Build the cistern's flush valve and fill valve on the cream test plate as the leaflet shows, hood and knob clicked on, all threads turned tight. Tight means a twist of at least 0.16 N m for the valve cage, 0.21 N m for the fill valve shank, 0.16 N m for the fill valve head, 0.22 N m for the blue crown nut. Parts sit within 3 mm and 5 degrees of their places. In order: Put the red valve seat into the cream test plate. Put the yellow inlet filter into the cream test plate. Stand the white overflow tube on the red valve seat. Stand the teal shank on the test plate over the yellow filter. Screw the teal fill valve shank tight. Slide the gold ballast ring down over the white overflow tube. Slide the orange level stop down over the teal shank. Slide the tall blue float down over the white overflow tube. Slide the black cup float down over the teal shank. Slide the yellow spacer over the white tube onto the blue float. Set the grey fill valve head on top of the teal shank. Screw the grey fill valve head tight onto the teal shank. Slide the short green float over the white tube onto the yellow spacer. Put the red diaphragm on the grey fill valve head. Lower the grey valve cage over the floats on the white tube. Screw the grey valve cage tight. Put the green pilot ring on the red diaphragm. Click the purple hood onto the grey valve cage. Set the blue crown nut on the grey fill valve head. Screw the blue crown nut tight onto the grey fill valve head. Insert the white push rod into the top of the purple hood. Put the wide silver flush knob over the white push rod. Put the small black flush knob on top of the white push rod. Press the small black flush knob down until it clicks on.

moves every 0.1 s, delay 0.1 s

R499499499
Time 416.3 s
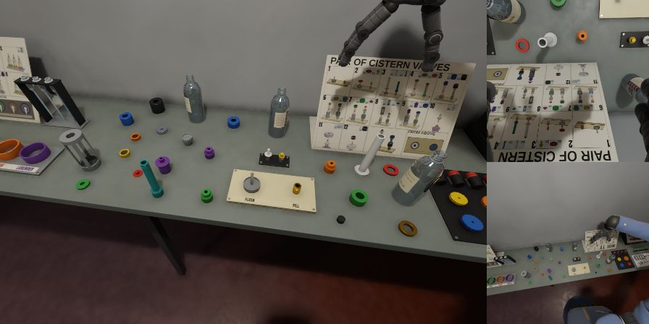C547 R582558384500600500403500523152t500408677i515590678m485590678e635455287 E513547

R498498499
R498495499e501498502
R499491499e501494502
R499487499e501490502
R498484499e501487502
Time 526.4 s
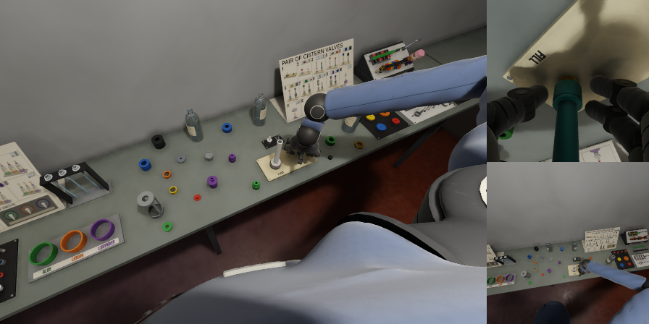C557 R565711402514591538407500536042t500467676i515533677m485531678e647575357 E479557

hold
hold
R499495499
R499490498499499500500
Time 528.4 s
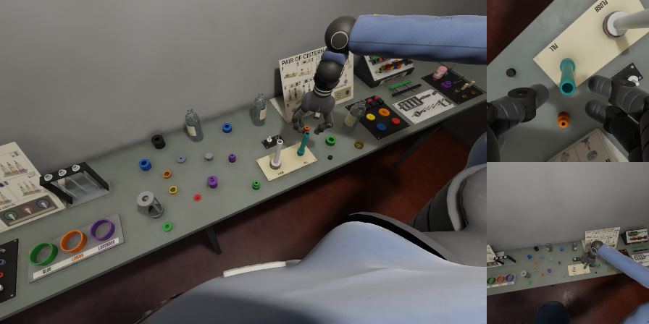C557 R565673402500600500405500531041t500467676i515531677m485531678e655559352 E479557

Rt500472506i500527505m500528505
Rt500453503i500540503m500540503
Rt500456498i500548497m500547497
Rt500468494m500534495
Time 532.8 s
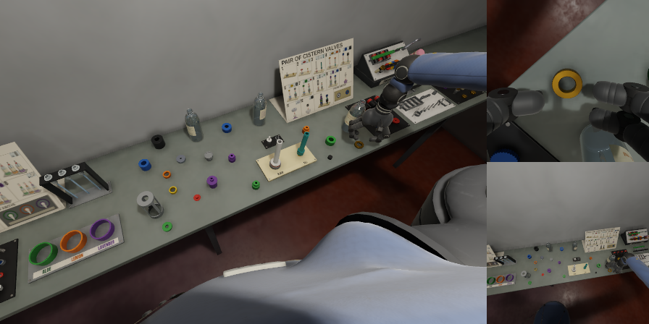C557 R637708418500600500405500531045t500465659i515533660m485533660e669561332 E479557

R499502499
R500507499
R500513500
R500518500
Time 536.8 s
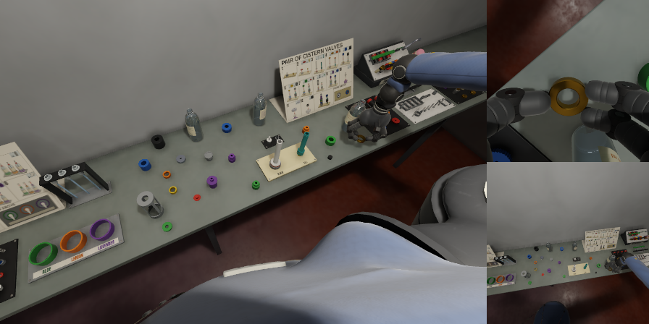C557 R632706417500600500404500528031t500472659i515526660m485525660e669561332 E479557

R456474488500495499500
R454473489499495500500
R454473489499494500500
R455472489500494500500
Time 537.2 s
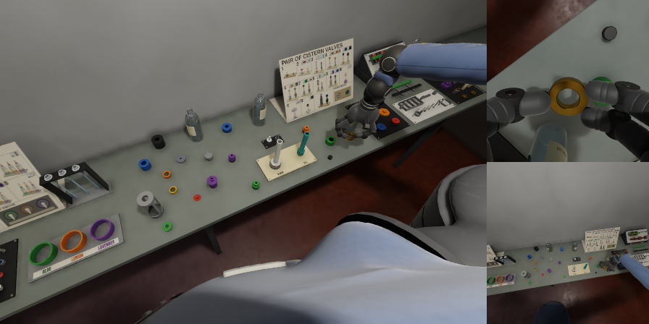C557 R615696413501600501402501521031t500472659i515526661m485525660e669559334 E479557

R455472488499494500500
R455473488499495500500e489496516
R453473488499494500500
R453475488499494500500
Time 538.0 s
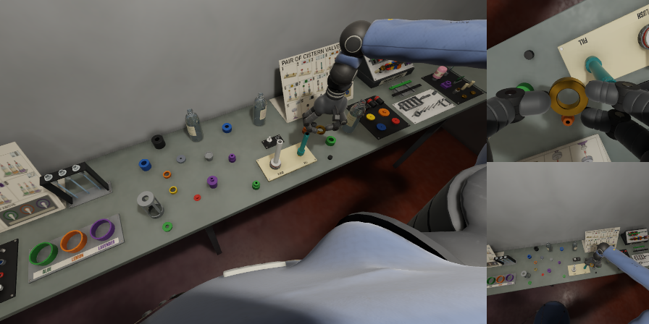C557 R574675403502600501400502503031t500472659i515526661m485525660e659558347 E479557

R449486487499494500500
R449486487500493499500
R451486487500493499500e470496528
R455487488500495500500e469485527
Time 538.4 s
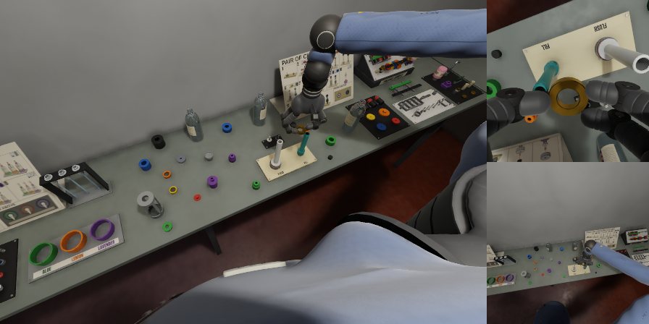C557 R553669398502600501400502493031t500472659i515526661m485525660e647558359 E479557

R464489491500496500500
R474492492499497500500
R485495494499498501500
R493496497e495481505
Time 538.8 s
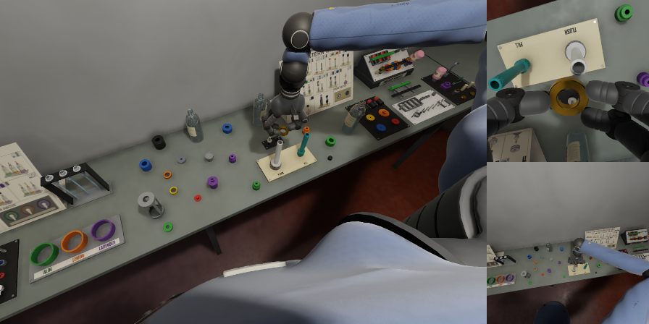C557 R537667394503600501401503486031t500472659i515526661m485525660e635554369 E479557

Re496480503
hold
hold
R499501497
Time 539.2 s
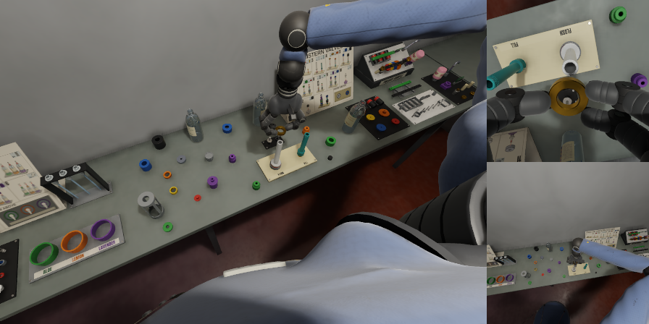C557 R535666394502600501401502486031t500472659i515526661m485525660e633549371 E479557

R500504495
R501508492501500499500
R501510490
R500511490
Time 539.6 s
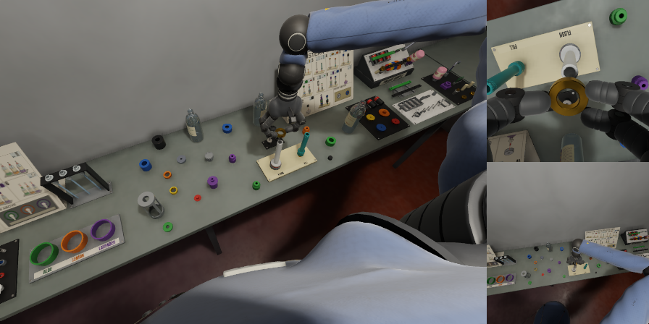C557 R536668392502600501401503486031t500472659i515526661m485525660e633550371 E479557

R500511490e498492502
R500508492e497490502
R499503496501499500500
hold
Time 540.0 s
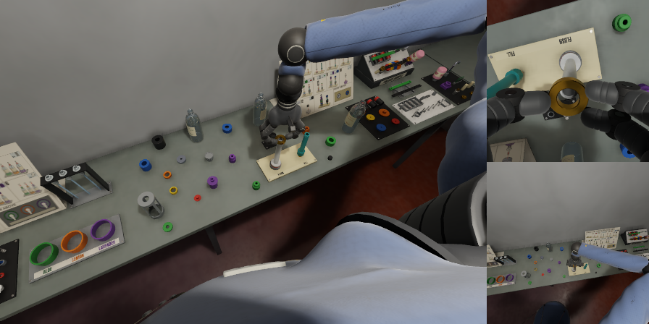C557 R536673389503600502401503486031t500472659i515526661m485525660e632549372 E479557

R500498499500500500500
hold
hold
R499500498
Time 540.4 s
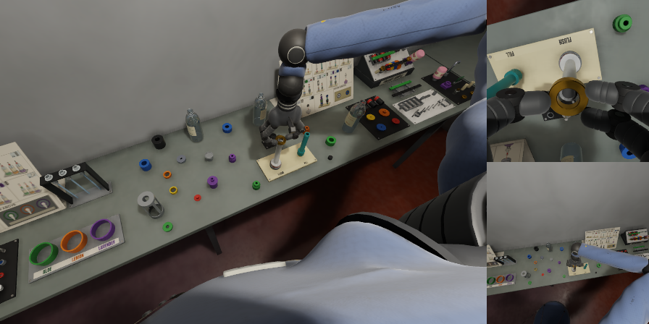C557 R536673389503600502401503485031t500472659i515526661m485525660e632549372 E479557

R499501498
R499503498
R499507499
R500513499
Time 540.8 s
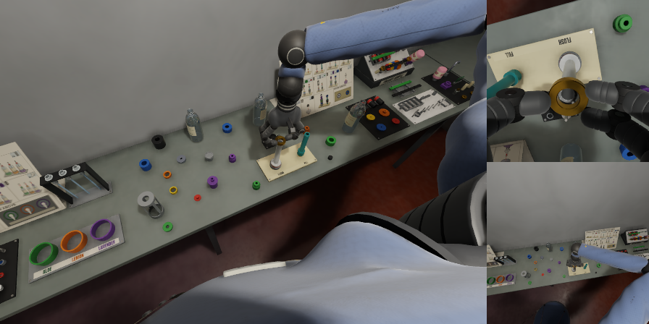C557 R536675389503600502401503485031t500472659i515526661m485525660e632549372 E479557

R500517498
R499520498
R499523498
R499524498e496511502
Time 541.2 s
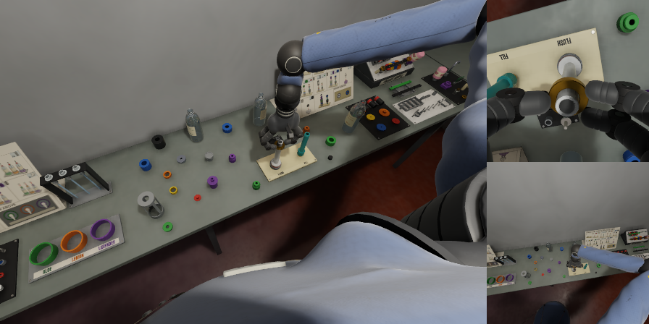C557 R536682389503600502401503485031t500472659i515526661m485525660e630554373 E479557

R500524499e498511501
R500524499e499513500
R500524498e499513500
R499521498e499512500
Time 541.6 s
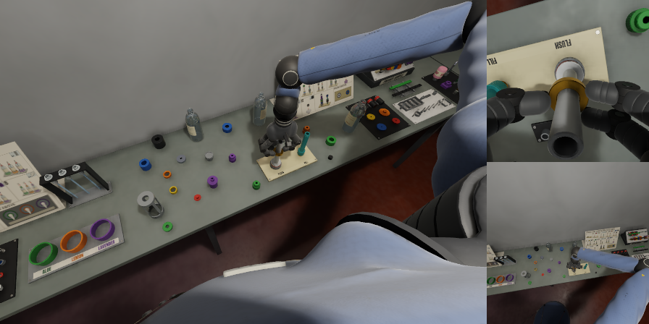C557 R536694389503600502401503485031t500472659i515526661m485525660e628558374 E479557

R499518499e497510501
R499512499
R499505499
hold
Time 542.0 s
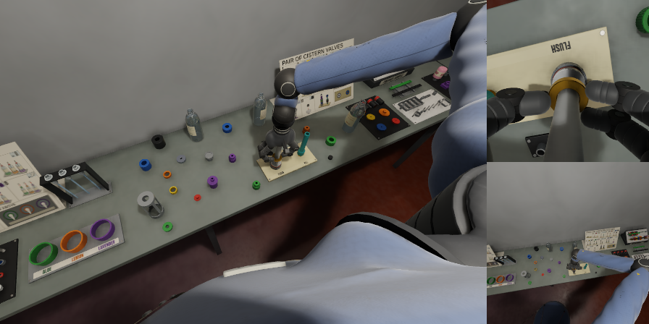C557 R536702389503600502401503485031t500472659i515526661m485525660e626562375 E479557

hold
R500499499
hold
hold
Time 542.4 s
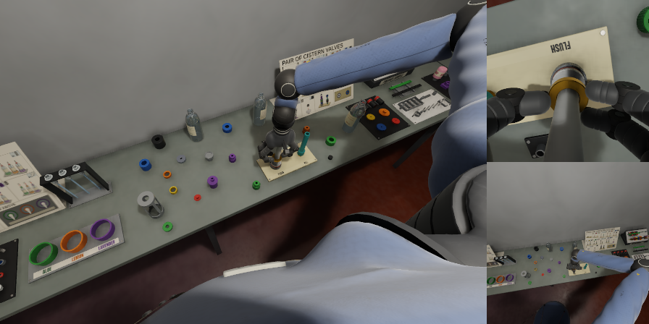C557 R536703389503600502401503485031t500472659i515526661m485525660e626563375 E479557

hold
Rt500504498i500496498m500497499
Rt500501500i500499500m500499500
Rt500498500i500502500m500502500
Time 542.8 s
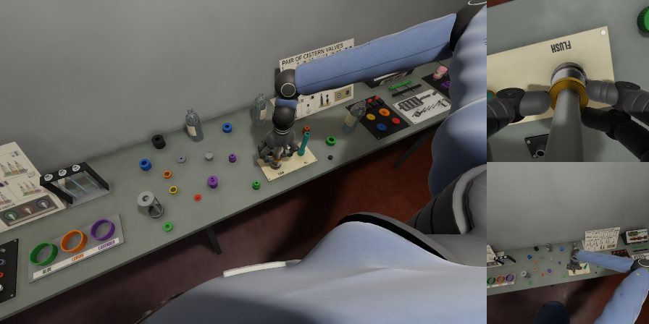C557 R536703389503600502401503485031t500472659i515526661m485525660e626563375 E479557

Rt500497500i500503500m500503500
Rt500495500i500505500m500507500
Rt500494500i500507500m500508500
Rt500496499
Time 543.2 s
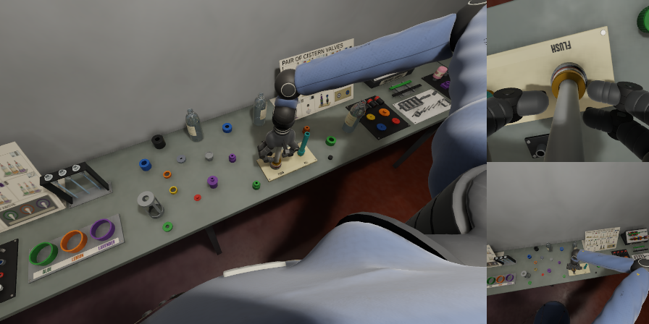C557 R536703389503600502401503485037t500469659i515529661m485528661e626563375 E479557

Ri500503499
hold
hold
R499494498
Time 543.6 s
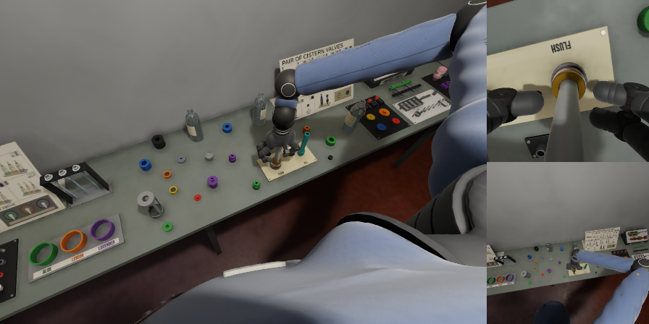C557 R536703389503600502401503485046t500465658i515534660m485534661e626563375 E479557

R499487498
R499477499
R500468499
R499459498e511482495
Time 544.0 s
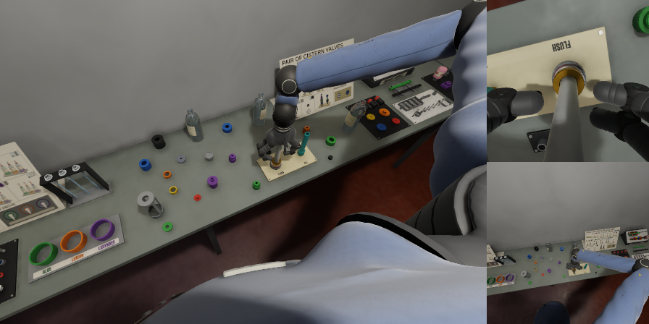C557 R536698389503600502401503485046t500465658i515534660m485534661e627561374 E479557

R499455499e509477496
R499458499
R499464499
R499475499
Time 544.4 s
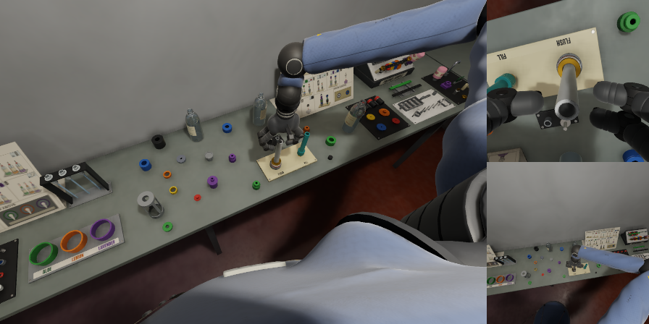C557 R536680389502600503401503485046t500465658i515534660m485534661e631552372 E479557

R499484499
R499492499
hold
hold
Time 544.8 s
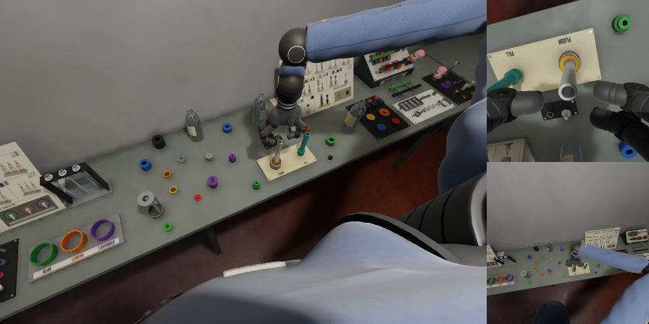C557 R536673389503600502401503485046t500465658i515534660m485534661e632549372 E479557

Rt500500501i500500501
R500498498t500494507i500507507m500507506
Rt500479516i500524517m500524516
Rt500460518i500543518m500543518
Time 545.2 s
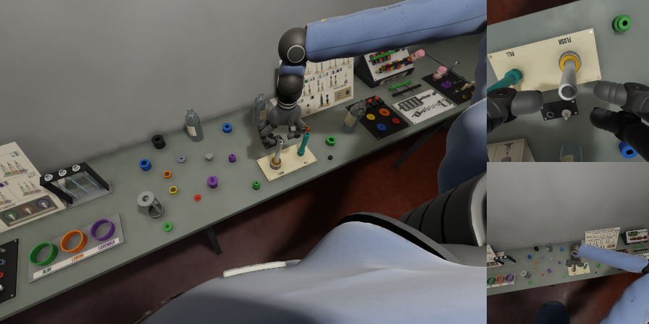C557 R536673389503600502401503485050t500463661i515536662m485535662e632549372 E479557

Rt500457511i500546509m500546509
hold
Rt500483497i500513498m500513498
Rt500492498
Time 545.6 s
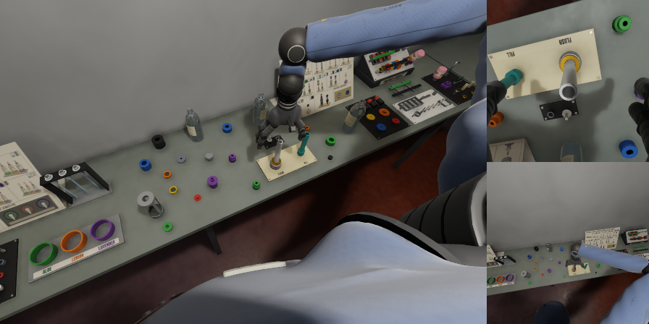C557 R536672389503600502401503485148t500416679i515587679m485587679e632549372 E479557

hold
Rm500501500
R498498499t500505500i500496500m500495500
R495497498t500512500i500488500m500487500
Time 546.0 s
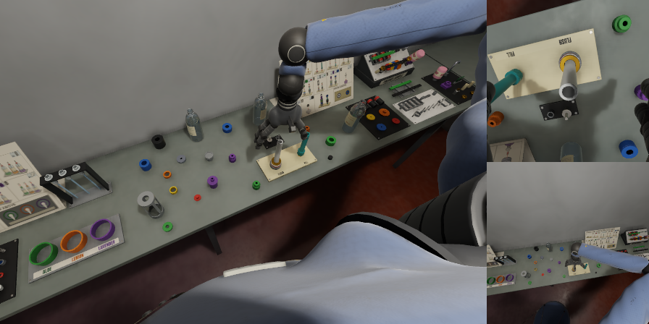C557 R536672389503600502401503485152t500408677i515590678m485590678e632549372 E479557

R490495498t500511500i500488500m500488500
R481492497t500510500i500489500m500489500
R474489496t500507500i500489500m500489500
R467488495500500500500t500506500i500489500m500489500
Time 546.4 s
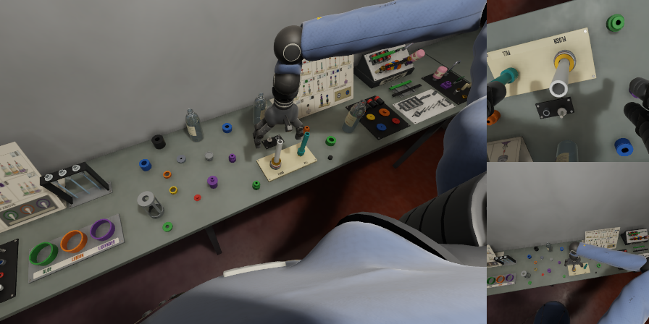C557 R531671388503600502401503485132t500421677i515576678m485576678e628548374 E479557

R462489495t500506500i500489500m500489500e466479519
R460494495t500507500i500489500m500489500e459477521
R460498495t500508500i500489500m500489500e464491518
R460505494t500508499i500489500m500488500e466504516
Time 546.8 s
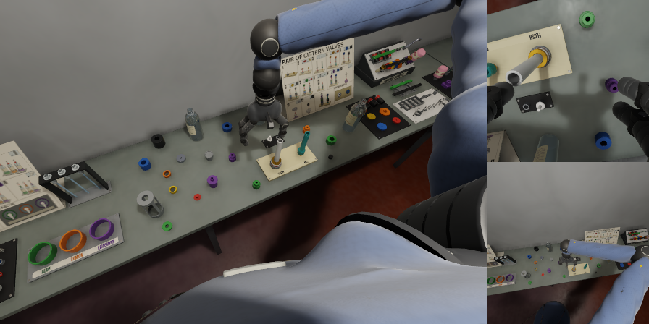C557 R516667387503600502401503485110t500430677i515562678m485562678e613541382 E479557

R462511494499500501500t500509500i500489500m500488500e465509514
R461512495t500509500i500488500m500488500
R461514495t500509500i500488500m500488500
R462514494t500509500i500488500m500488500
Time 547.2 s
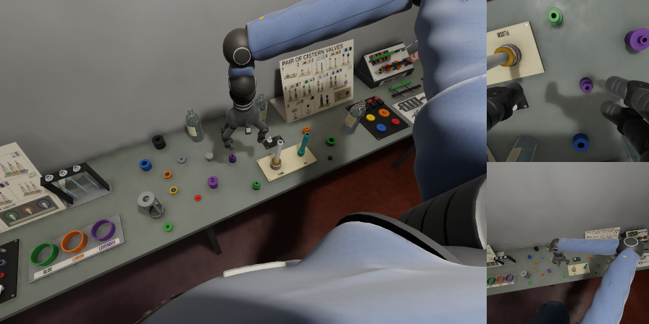C557 R499672385502600501401502485085t500440677i515548678m485547678e595545389 E479557

R462513494t500509500i500488500m500488500
R462514495t500511500i500489500m500495500e463512508
R462514495t500512500i500494500m500494500e463511507
R462513495t500512500i500497500
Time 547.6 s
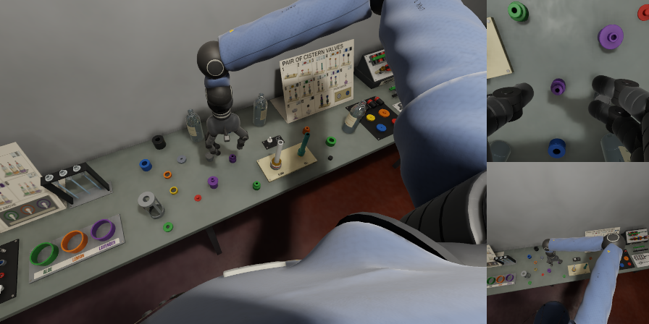C557 R483679383502600501401502485059t500452677i515534678m485534678e578550394 E479557

R462513495500500501500m500499500
R462513495t500503499i500496499m500496499
R462515495t500504500i500499500m500499500e464514501
R461515495t500504499i500498499m500497499e463513500
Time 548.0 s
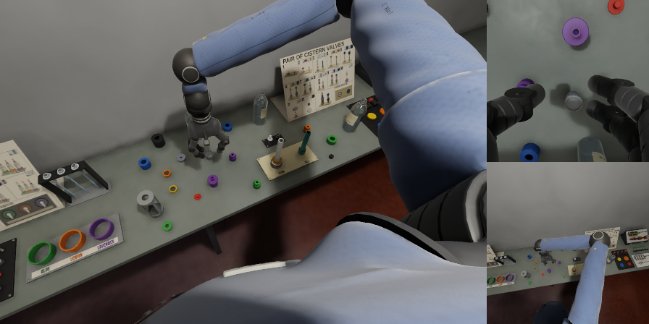C557 R466683381502600501401502485045t500464677i515530678m485531678e561553396 E479557

R461514495t500508498i500495499m500495499e464512499
R462516494t500502500i500501500m500501500
R461513496
R462514495500500501500
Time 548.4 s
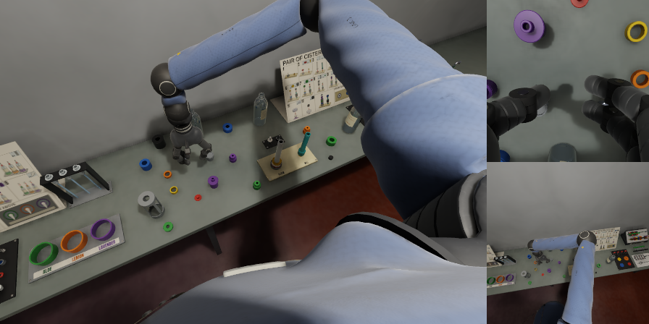C557 R449692380502600500401502485035t500470676i515527677m485527677e544560395 E479557

R462514495e465514494
R462514495e465512493
R463513495501500501500e466513492
R466512495e471512492
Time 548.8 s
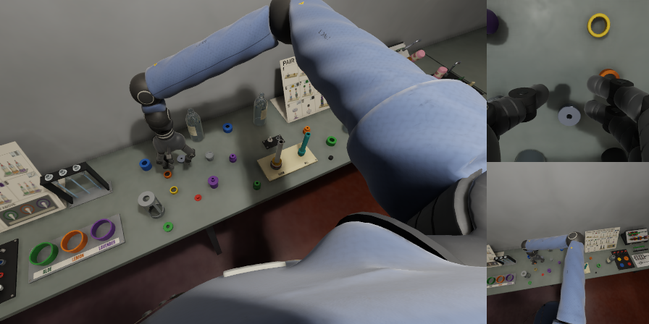C557 R433699378501600500401501485040t500468677i515530678m485530678e528566392 E479557

R471510496
R480507497
R487504498
R494501498
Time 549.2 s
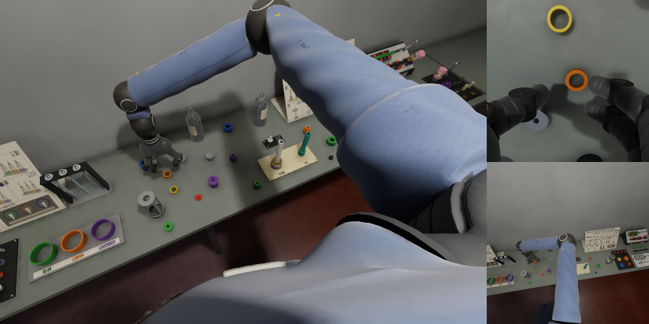C557 R421704377501600500401501485040t500468677i515530678m485530678e516570389 E479557

hold
R500498499
hold
R499499499
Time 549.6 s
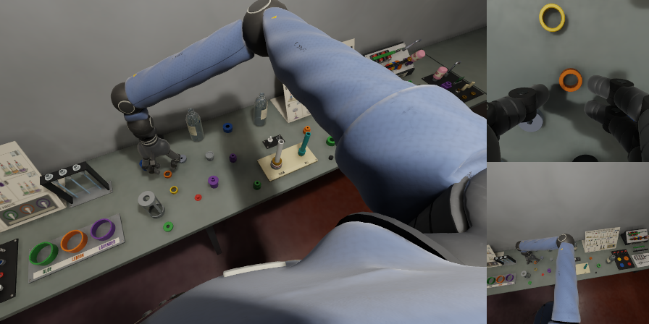C557 R419704376501600500401501485040t500468677i515530678m485530678e515571388 E479557

R499504499
R498510499
R498517500500500501500
R498522500
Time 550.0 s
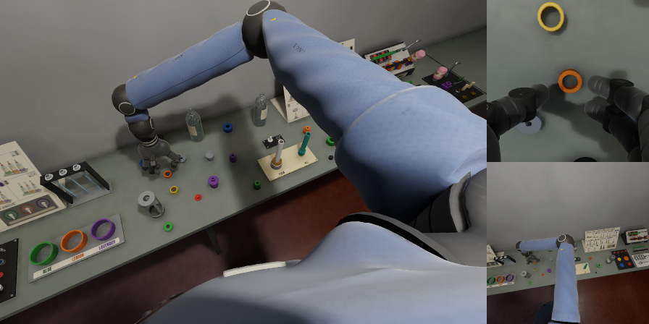C557 R419706376501600500401501485040t500468677i515530678m485530678e514573388 E479557

R499521499
R499516499
R499509498e498504498
R500505498
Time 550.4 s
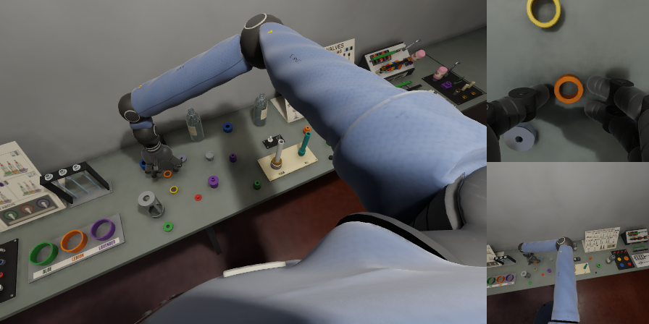C557 R418715377500600500401500485040t500468677i515530678m485530678e514579386 E479557

hold
hold
R500500498t500505500i500496500m500496500
R500498497
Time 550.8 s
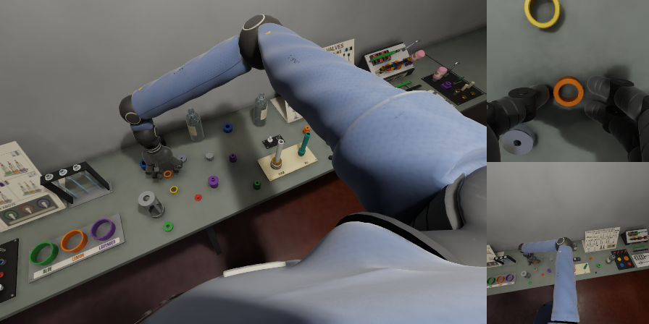C557 R418716377500600500401500485040t500468676i515530678m485530678e513579387 E479557

Ri500496500m500496500
Rt500505500i500496500m500496500
Ri500496500m500496500
Rt500504500i500496500m500496500
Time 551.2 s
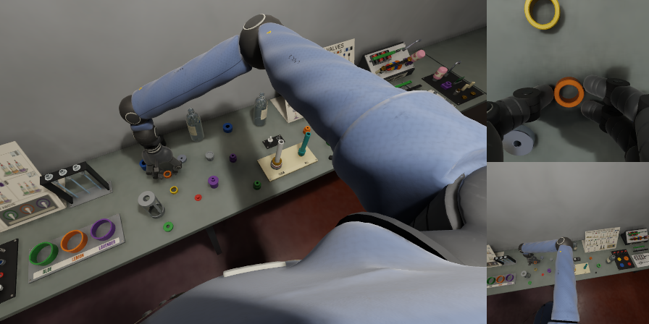C557 R418716376500600500401500485030t500473676i515526678m485526678e513579386 E479557

Rt500499500i500501500m500496500
Rt500499500i500501500m500496500
Rt500501500i500499500m500501500
Rt500506498i500496499m500499499
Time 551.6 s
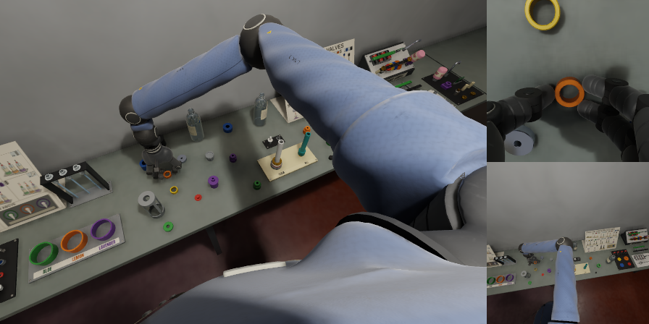C557 R418716376500600500401500485027t500474677i515525678m485522678e513579387 E479557

hold
Rt500503499i500497499
Rt500503499
R500498499i500496499m500497499
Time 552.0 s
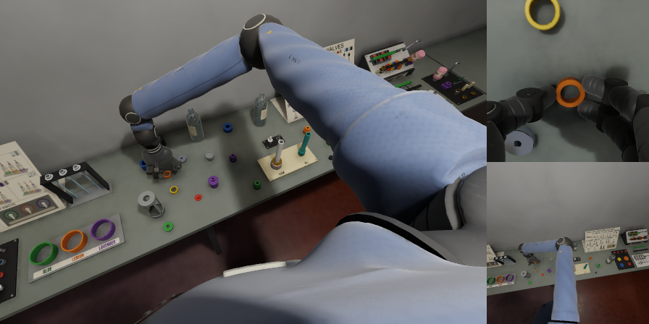C557 R418716376500600500401500485025t500476676i515524678m485522678e513579386 E479557

R500495499t500504499
R499490499
R499481499
R500475499
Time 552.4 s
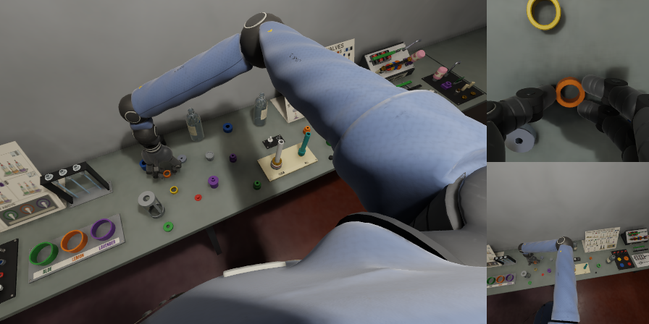C557 R418714376500600500401500485025t500476676i515524678m485522677e514578387 E479557

R499477499
R499483499
R500491499
Rt500505499
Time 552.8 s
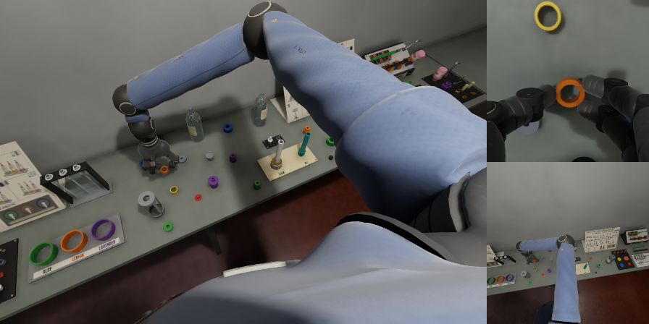C557 R418705377499600500401499485025t500476676i515524678m485522677e515573388 E479557

Ri500495499
hold
R500499499
R505497500m500496499
